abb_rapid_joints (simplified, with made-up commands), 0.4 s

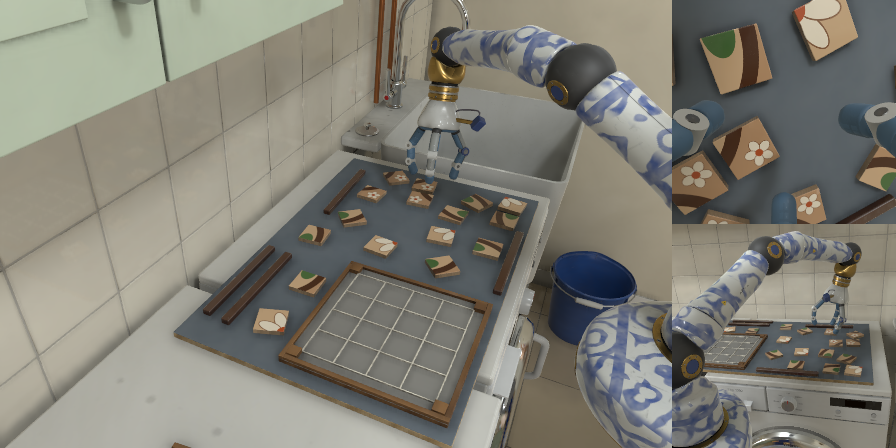R joints 20 57 -27 50 33 90 -83, 575 -247 105, -6 28 -96, 76 64 14, 78, tips 0 -49 147, 40 23 147, -39 23 147. Torso joints 518. Base. Camera 307 768 651, 36 -75 -55, -90 -44 2
MoveAbsJ [19.6,56.7,-27.3,50.4,33.0,90.4,-82.9], v10, fine, tool0;
g_MoveTo 77.6;
Set_thumb [0.0,-49.1,147.0];
Set_index [39.6,23.1,147.1];
Set_middle [-39.4,22.7,147.1];
Set_torso [518.5];
Set_base [0.0,0.0,0.0];

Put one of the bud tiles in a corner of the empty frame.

MoveAbsJ [22.2,63.1,-25.7,42.9,36.4,90.1,-76.3], v100, fine, tool0;
g_MoveTo 64.6;
Set_thumb [0.0,-40.4,146.1];
Set_index [31.5,17.9,145.4];
Set_middle [-31.3,17.9,145.4];
